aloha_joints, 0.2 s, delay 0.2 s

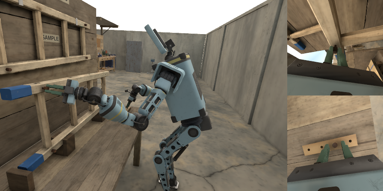R joints 59 27 -50 105 28 -88 42, 515 -138 57, 37 6 -93, 17 -99 0, 38. L joints 45 36 46 93 42 -36 39, 506 756 421, 85 50 15, -13 48 -87, 14. Torso joints 412. Base. Camera -148 1295 620, 32 -91 -27, -94 -34 6
[0.782, 0.630, 0.799, 1.618, 0.729, -0.625, 0.683, 0.13, 1.022, 0.473, -0.876, 1.839, 0.484, -1.539, 0.733, 0.35, 0.412, 0.000, 0.000, 0.000]

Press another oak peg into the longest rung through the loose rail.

[0.820, 0.639, 0.760, 1.562, 0.725, -0.595, 0.673, 0.00, 1.025, 0.470, -0.877, 1.833, 0.485, -1.537, 0.731, 0.35, 0.412, 0.000, 0.000, 0.000]
